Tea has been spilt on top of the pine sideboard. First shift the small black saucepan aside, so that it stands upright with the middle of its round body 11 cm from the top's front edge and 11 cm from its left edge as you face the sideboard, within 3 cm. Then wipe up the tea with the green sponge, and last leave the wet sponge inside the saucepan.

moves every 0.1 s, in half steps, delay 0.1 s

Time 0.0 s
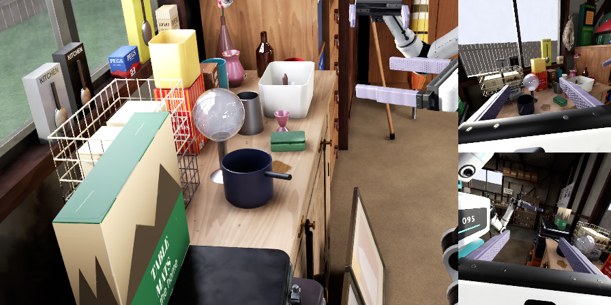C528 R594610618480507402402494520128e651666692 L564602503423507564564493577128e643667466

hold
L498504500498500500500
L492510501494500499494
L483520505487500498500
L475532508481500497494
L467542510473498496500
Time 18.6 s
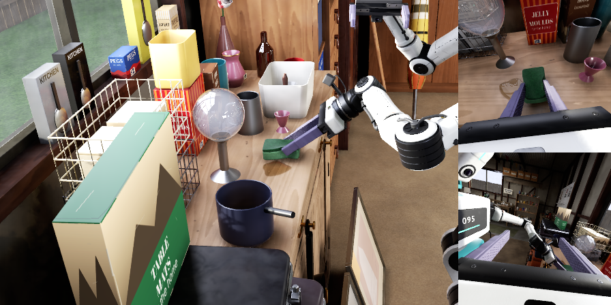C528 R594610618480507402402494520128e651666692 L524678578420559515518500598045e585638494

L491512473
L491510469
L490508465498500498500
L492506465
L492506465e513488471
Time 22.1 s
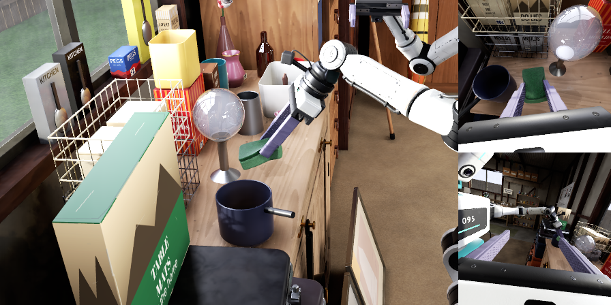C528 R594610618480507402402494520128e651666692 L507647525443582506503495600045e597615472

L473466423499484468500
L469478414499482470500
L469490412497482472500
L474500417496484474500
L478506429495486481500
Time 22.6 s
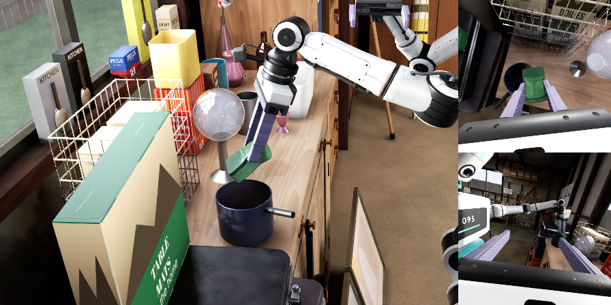C528 R594610618480507402402494520128e651666692 L499642503469595499487497599045e588607486

L481506446496490487500
L488506466497492492500
L495504481
L496502490496498501500
hold
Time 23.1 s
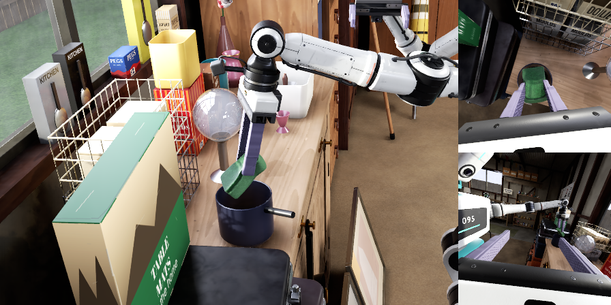C528 R594610618480507402402494520128e651666692 L497643495477597496482499598045e584603495

hold
L498506498
L498512498
L496522501
L496530501500500498500
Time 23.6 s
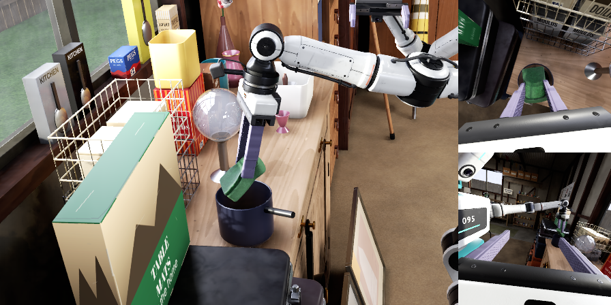C528 R594610618480507402402494520128e651666692 L496646495477597495481500598045e584604495

L496540499
L496548501502500498500
L498552498502500498500
L498552498502500498500
L498548500501500496500
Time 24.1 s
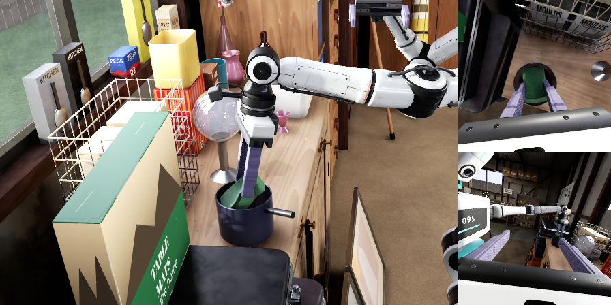C528 R594610618480507402402494520128e651666692 L496658495479598496481500598045e583609495

L498544500
L498536500
L500526498500500500500
L500516498
L498510500
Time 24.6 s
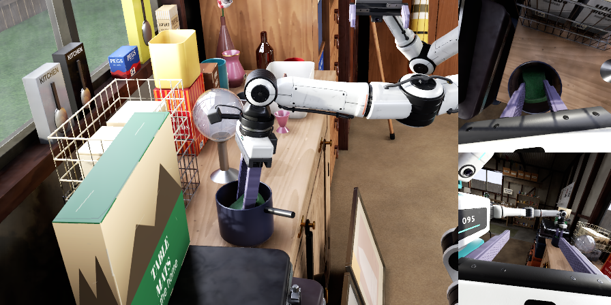C528 R594610618480507402402494520128e651666692 L495667495481598496481500598045e582613495

hold
L500502500
hold
L500500500500500498500
hold
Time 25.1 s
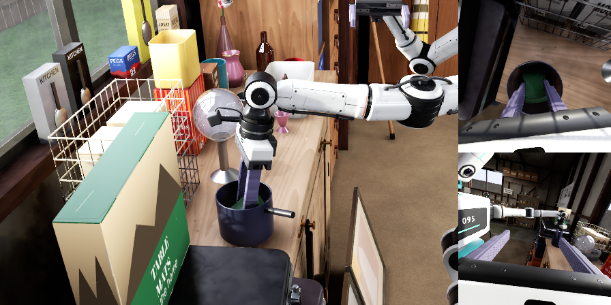C528 R594610618480507402402494520128e651666692 L495668495481598496481500598045e582614495

hold
L500500500500500500526
hold
hold
hold
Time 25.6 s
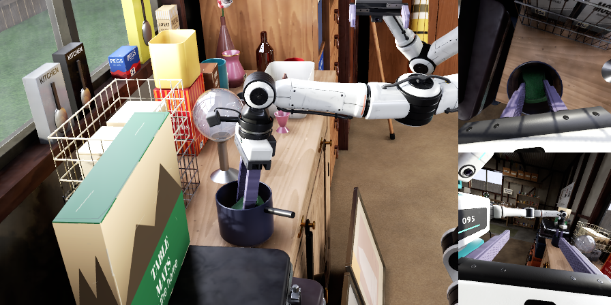C528 R594610618480507402402494520128e651666692 L495668495482598496481500598048e582614497

hold
hold
L500498500
L502490500
L502480500500500502500
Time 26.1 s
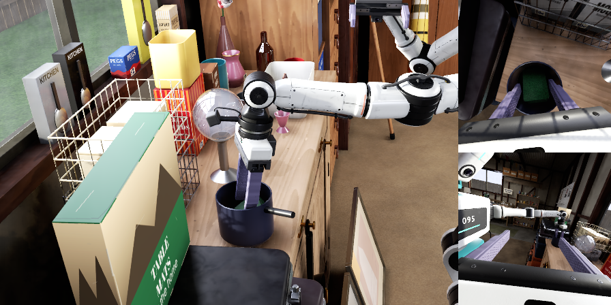C528 R594610618480507402402494520128e651666692 L495668495482598496481500598071e582614497

L504464499
L506450501499500504503
L511438502498500511500
L519434503496500515513
L529442503495500521500
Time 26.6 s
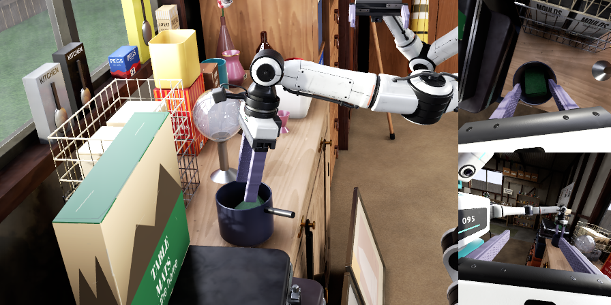C528 R594610618480507402402494520128e651666692 L498653495474596495481500598077e587610487

L536450506496500525518
L544456509497500529500
L551460512495500531511
L555462511493500532500
L553464511495502531504
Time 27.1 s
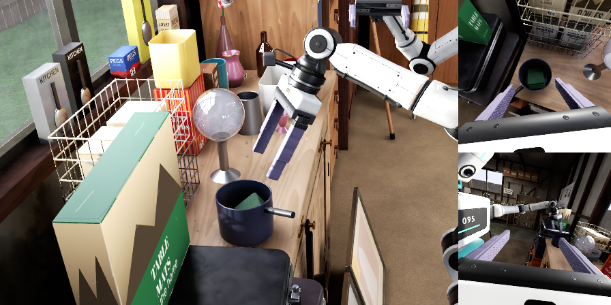C528 R594610618480507402402494520128e651666692 L510641497447584489481501598106e604613466

L542472509496502525500
L528482507496500515500
L513490504499500506500
L502496502500500502500
hold
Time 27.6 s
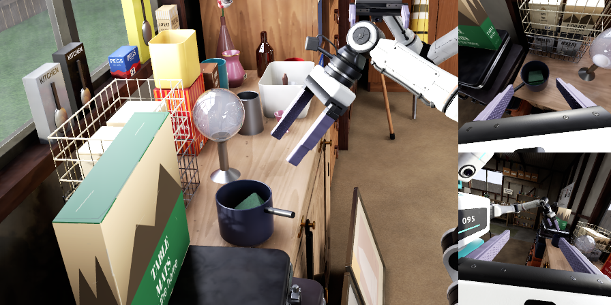C528 R594610618480507402402494520128e651666692 L517636499436576488481500598110e611614460

L500500500
hold
hold
hold
hold
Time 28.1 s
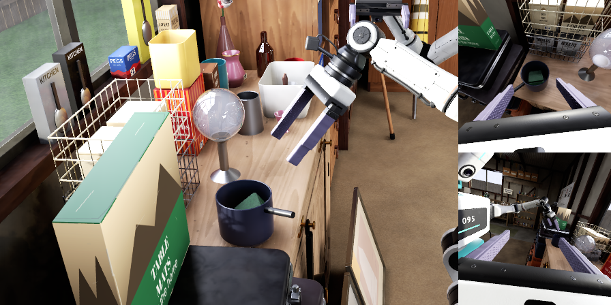C528 R594610618480507402402494520128e651666692 L517636499436576488481500598110e611614460

hold
hold
hold
hold
hold
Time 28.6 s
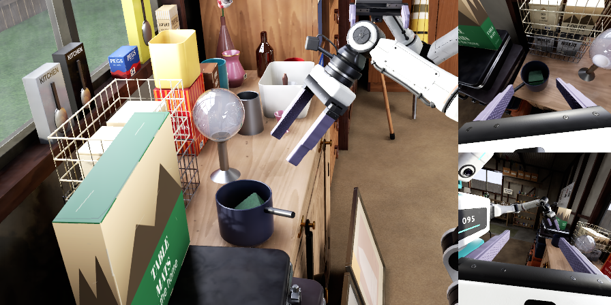C528 R594610618480507402402494520128e651666692 L517636499436576488481500598110e611614460

hold
hold
hold
hold
hold
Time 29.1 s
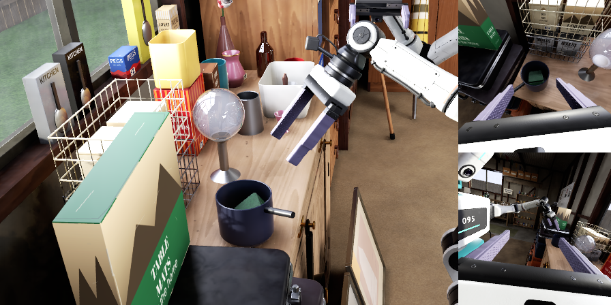C528 R594610618480507402402494520128e651666692 L517636499436576488481500598110e611614460

done
